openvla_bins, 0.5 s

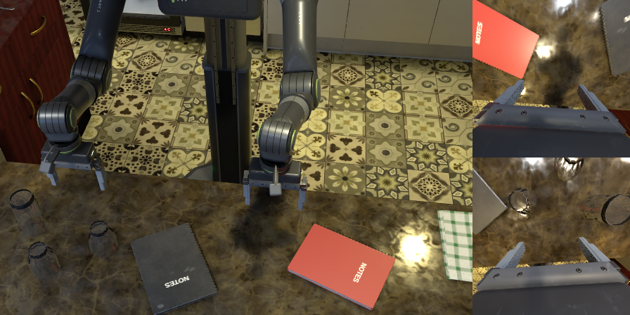R -377 58 1391, 2 68 73, -99 -9 12, 110. L 88 100 1337, 2 68 73, -99 -9 12, 110. Camera 1175, -2 -68 -73

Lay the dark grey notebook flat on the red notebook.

128 128 128 128 128 128 255 70 147 116 84 135 148 176
